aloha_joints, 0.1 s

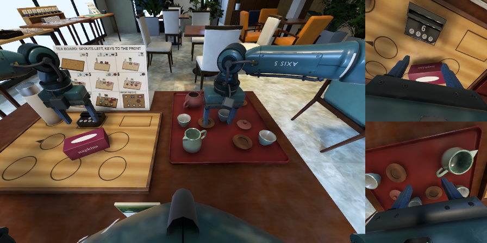R joints 107 32 -105 99 -76 83 -121, 461 -123 857, -1 -1 -100, -7 100 -1, 74. L joints 116 61 -117 95 -78 85 38, 472 361 856, 1 0 -100, 14 -99 0, 81. Torso joints 246. Base. Head 0 43. Camera 112 0 1179, 73 0 -68, 0 -100 0
[2.032, 1.072, -2.050, 1.653, -1.367, 1.482, 0.659, 0.73, 1.876, 0.567, -1.829, 1.720, -1.324, 1.455, -2.108, 0.68, 0.246, 0.000, 0.000, 0.000, 0.002, 0.749]

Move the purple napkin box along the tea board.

[2.038, 1.091, -2.036, 1.700, -1.380, 1.500, 0.535, 0.73, 1.876, 0.567, -1.829, 1.720, -1.324, 1.455, -2.108, 0.68, 0.246, 0.000, 0.000, 0.000, -0.001, 0.747]
